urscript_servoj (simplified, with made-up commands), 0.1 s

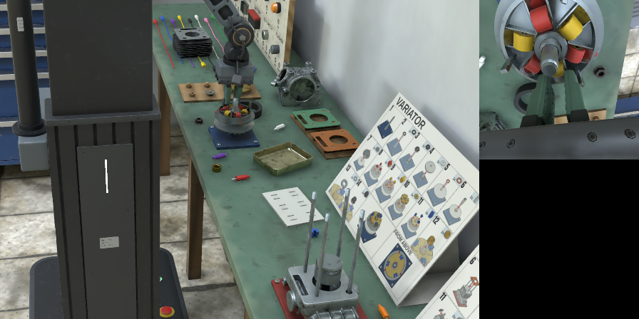R joints 92 21 124 0 38 -91, 48 -362 105, 0 5 -100, 1 100 5, 16. Torso joints 483. Base. Camera -1686 82 946, 83 -23 -50, -23 -97 6
servoj([1.6014, 0.3675, 2.1556, -0.0045, 0.6672, -1.5892])
rq_move(212)
set_torso([0.483])
set_base([0.000, 0.000, 0.0000])

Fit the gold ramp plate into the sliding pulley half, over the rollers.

servoj([1.5875, 0.3128, 2.1374, -0.0033, 0.7396, -1.5764])
set_base([0.000, 0.000, 0.0002])
